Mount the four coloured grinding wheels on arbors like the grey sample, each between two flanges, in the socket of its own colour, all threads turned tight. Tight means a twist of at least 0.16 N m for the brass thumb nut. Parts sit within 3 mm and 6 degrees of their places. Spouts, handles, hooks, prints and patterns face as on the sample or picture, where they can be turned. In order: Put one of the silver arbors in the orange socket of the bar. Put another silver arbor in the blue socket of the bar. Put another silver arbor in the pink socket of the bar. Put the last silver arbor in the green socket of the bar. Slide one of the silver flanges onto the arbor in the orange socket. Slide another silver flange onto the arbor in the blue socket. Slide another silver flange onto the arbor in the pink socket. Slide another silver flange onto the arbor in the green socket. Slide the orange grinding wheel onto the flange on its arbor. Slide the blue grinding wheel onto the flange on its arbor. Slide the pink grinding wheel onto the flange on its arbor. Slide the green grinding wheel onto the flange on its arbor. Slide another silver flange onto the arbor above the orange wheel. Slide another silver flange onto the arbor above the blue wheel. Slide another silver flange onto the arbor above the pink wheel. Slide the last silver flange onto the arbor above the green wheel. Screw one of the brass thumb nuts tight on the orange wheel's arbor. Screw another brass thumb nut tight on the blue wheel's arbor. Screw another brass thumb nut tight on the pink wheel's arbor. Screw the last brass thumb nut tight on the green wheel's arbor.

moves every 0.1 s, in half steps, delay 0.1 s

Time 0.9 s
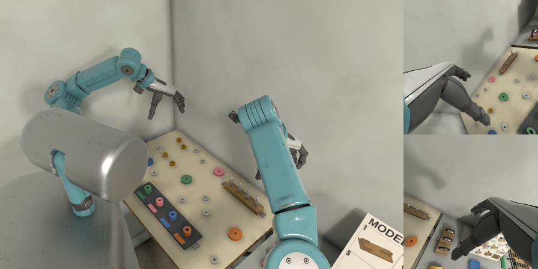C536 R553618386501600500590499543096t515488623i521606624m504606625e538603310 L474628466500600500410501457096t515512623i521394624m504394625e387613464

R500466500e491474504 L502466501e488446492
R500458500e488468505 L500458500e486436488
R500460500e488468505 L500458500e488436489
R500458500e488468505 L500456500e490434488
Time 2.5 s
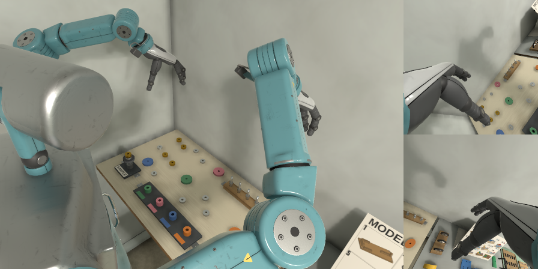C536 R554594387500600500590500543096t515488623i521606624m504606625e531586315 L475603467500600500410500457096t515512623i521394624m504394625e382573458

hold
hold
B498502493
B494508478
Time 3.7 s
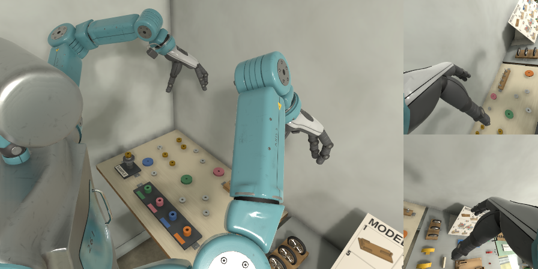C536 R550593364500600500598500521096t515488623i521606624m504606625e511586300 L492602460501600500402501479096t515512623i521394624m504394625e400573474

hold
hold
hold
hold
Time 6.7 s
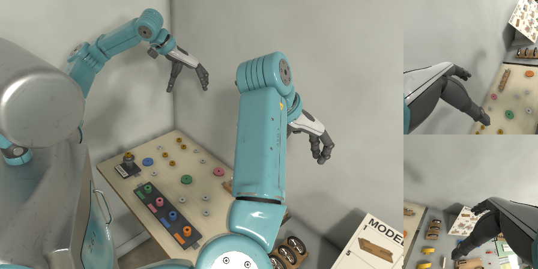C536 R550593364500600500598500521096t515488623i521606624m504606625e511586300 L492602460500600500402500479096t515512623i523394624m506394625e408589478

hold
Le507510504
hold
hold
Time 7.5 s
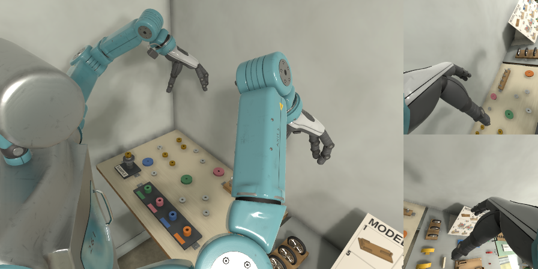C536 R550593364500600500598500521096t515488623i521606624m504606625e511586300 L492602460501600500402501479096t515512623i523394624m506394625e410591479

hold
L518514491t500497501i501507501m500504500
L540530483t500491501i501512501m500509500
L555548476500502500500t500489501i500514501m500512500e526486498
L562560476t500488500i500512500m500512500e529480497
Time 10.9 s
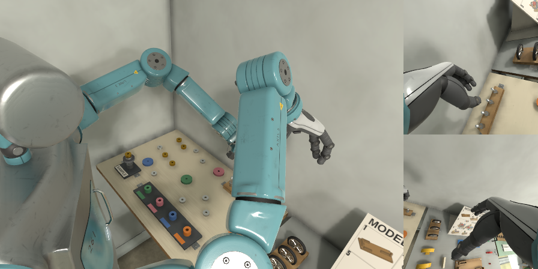C536 R550593364500600500598500521096t515488623i521606624m504606625e511586300 L549670436500600500402500482026t515474624i524432625m506433625e467583454

hold
hold
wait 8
L479482505
L455464508
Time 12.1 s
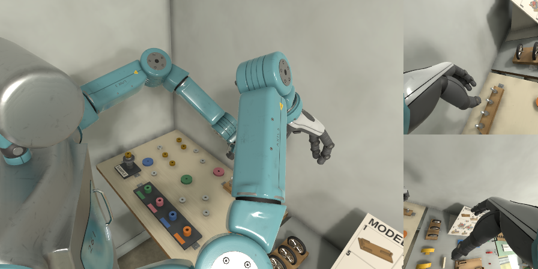C536 R550593364500600500598500521096t515488623i521606624m504606625e511586300 L548669436500600500402500482026t515474624i524432625m506433625e466582455

L434446515
L421436518
L417432518
L415432517
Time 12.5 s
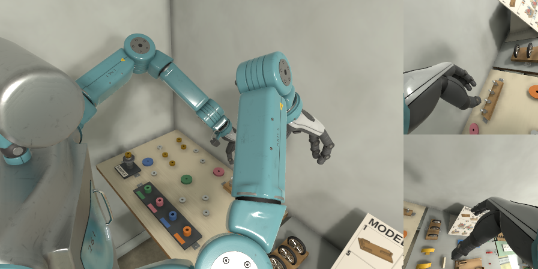C536 R550593364500600500598500521096t515488623i521606624m504606625e511586300 L533657440501600500402501482026t515474625i524432625m506433625e450574464

L415430517
L415430517
L417430518
L417432518
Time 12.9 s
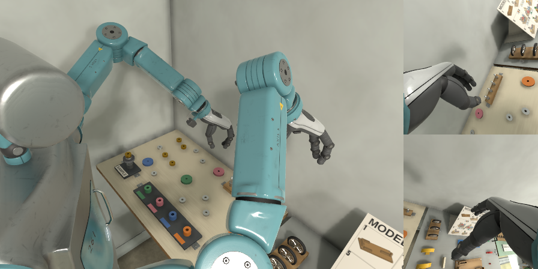C536 R550593364500600500598500521096t515488623i521606624m504606625e511586300 L515642444501600500402501482026t515474625i524432625m506433625e429571472

L417432518
L419436517
L435446514
L452462509
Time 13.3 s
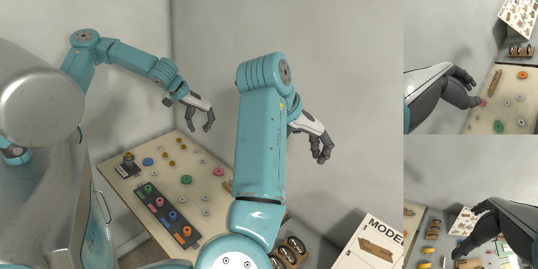C536 R550593364500600500598500521096t515488623i521606624m504606625e511586300 L499629447501600500402501482026t515474625i524432625m506433625e410580477

L472480506
hold
hold
hold
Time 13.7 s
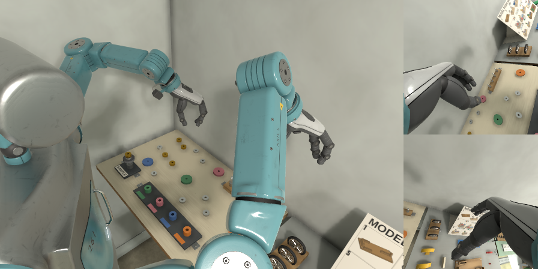C536 R550593364500600500598500521096t515488623i521606624m504606625e511586300 L496627448500600500402500482026t515474625i524432625m506433625e407584478

hold
L502498505
L505498516499496497500
L508500529499492493500
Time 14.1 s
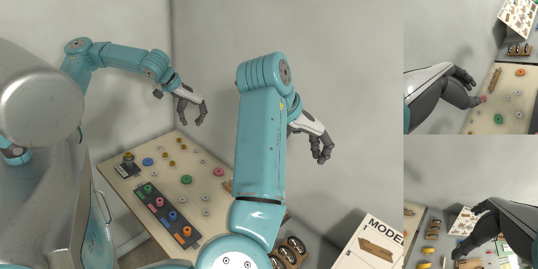C536 R550593364500600500598500521096t515488623i521606624m504606625e511586300 L496626449501600500402501481026t515474625i524432625m506433625e407585478

L510502546498490490500
L514506561497486489500
L515514571497484489500
L516524578495482488500e491576500
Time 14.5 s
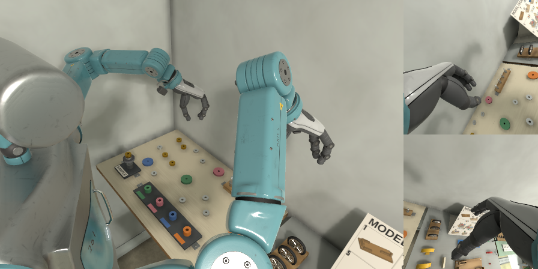C536 R550593364500600500598500521096t515488623i521606624m504606625e511586300 L499628461508600498404507472026t515474625i524432625m506433625e404596479

L517536581495480488500e497594496
L522552576496480491500e509604491
L527566566495482493500e522606484
L534582551493486496500e534608477
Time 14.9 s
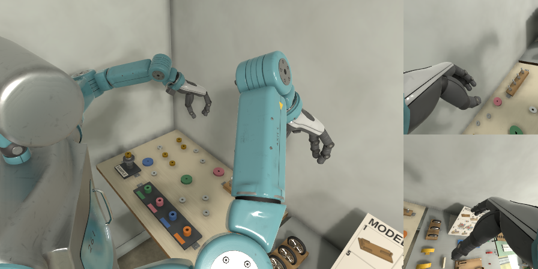C536 R550593364500600500598500521096t515488623i521606624m504606625e511586300 L504638476516599495410512458026t515474625i524432625m506433625e406616477

L544592532493490501500e550608467
L555598506494494504500e564602459
L565598479495500504500e576594449
L576594453498506508500e586582443
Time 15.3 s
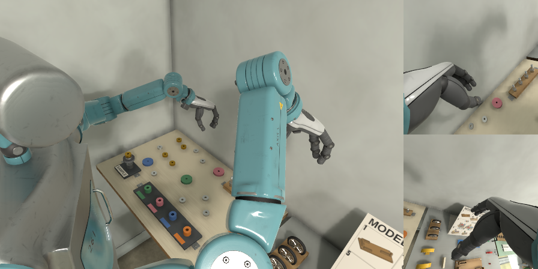C536 R550593364500600500598500521096t515488623i521606624m504606625e511585300 L515658478514599490411508454026t515474625i524432625m506433625e418637469

L584584433500510509500e593566437
L587568414502514510500e595552434
L585552404504518509500e594538431
L582536398508520506500e587526432
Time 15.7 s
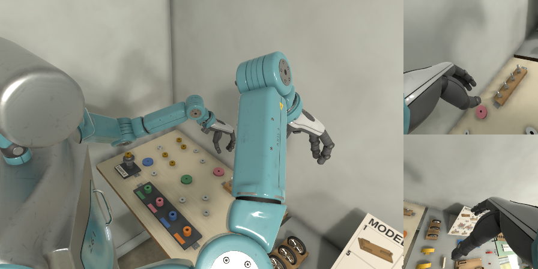C536 R550593364500600500598500521096t515488623i521606624m504606625e511586300 L532673462506599490407502463026t515474625i524432625m506433625e438649455

L573524401511520505500e578514436
L564512407511518505500e569506441
L554502417509516505500e558500449
L540498431508514502500e544496458
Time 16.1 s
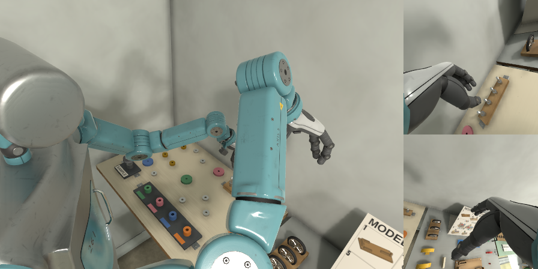C536 R550593364500600500598500521096t515488623i521606624m504606625e511586300 L546676442501600496403500476026t515474625i524432625m506433625e453650442

L528496449506512501500e530496468
L518496469504508500500
L507500486
hold
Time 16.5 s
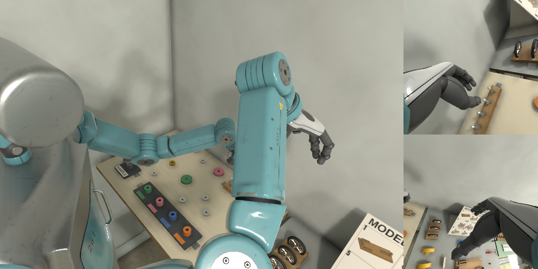C536 R550593364500600500598500521096t515488623i521606624m504606625e511585300 L550675435500600500402500482026t515474625i524432625m506433625e458650438

hold
L513516496
L530536490
L542562488
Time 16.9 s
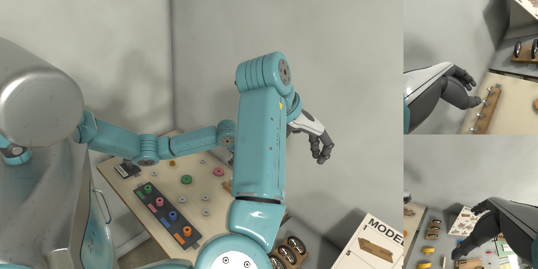C536 R550593364500600500598500521096t515488623i521606624m504606625e511585300 L553679434500600500402500482026t515474625i524432625m506433625e459649436

L541580490
L530576490
L516558495
L507532499
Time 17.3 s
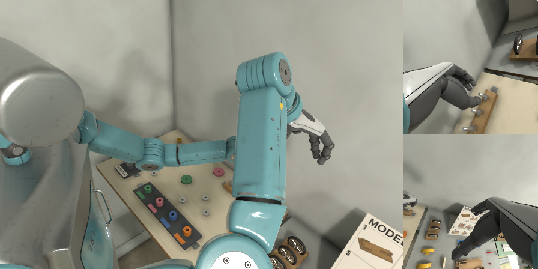C536 R550593364500600500598500521096t515488623i521606624m504606625e511585300 L559693432500600500402500482026t515474625i524432625m506433625e463649430

L503512499
hold
hold
hold
L497512501
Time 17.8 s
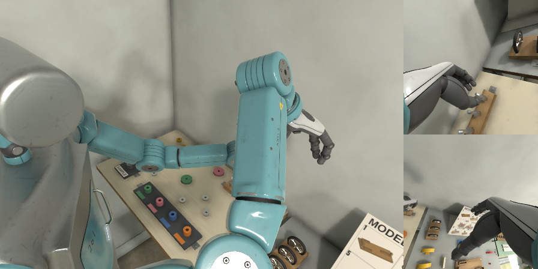C536 R550593364500600500598500521096t515488623i521606624m504606625e511585300 L560695432500600500402500482026t515474625i524432625m506433625e463649430

L496524503
L496532500
L497536501
L498534499
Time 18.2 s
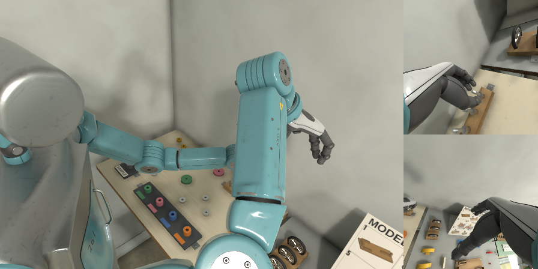C536 R550593364500600500598500521096t515488623i521606624m504606625e511585300 L559701432500600500402500482026t515474625i524432625m506433625e463650429

L498530499
L500522500
L500516500
L500508500
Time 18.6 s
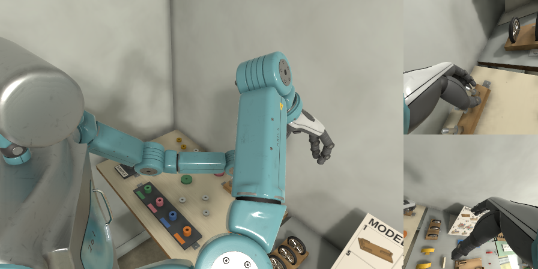C536 R550593364500600500598500521096t515488623i521606624m504606625e511585300 L559706432500600500402500482026t515474625i524432625m506433625e463651428

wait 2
Lt500497500i500503500m500503500
Lt500495500i500505500m500505500
Lt500495500i500505500m500505500
Lt500495500i500506500m500505500
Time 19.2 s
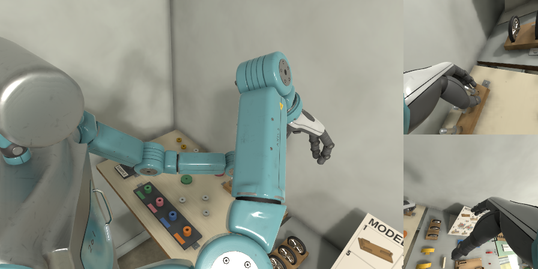C536 R550593364500600500598500521096t515488623i521606624m504606625e511585300 L559706432500600500402500482019t515471625i524436626m506436625e463651428

Lt500495500i500505500m500505500
Lt500495500i500506500m500505500
Lt500495500i500506500m500501500
Lt499500500i500506500
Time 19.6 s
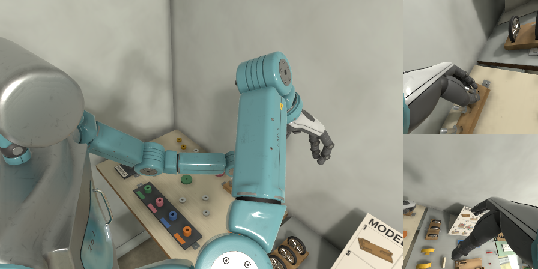C536 R550593364500600500598500521096t515488623i521606624m504606625e511585300 L559706432500600500402500482010t516466625i524442626m506441626e463651428

Lt500496499i499502499m500503499
L500498500t501492497i499502498m500506498
L500484500t501490497
L498468499t501491497i499503499
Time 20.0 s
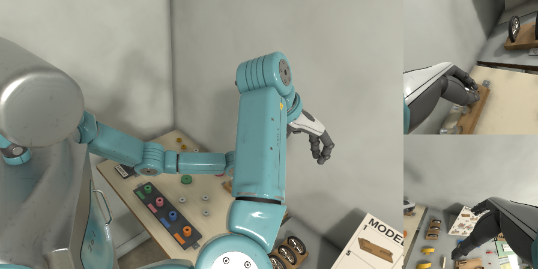C536 R550593364500600500598500521096t515488623i521606624m504606625e511585300 L559706432500600500402500482008t515465625i524443625m506441626e463651428

L486462493t500493498
L467468485t500492498i499504499
L443474475t501491497i499505498m500506497
L423480465t501490497
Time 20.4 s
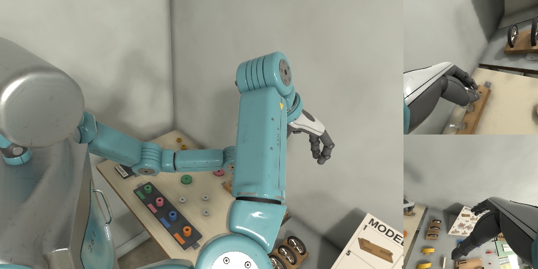C536 R550593364500600500598500521096t515488623i521606624m504606625e511585300 L554699430500600500402500482008t516465624i524443626m506441626e456655431

L411486459m500507497
L407488457
L406492456
L406494456
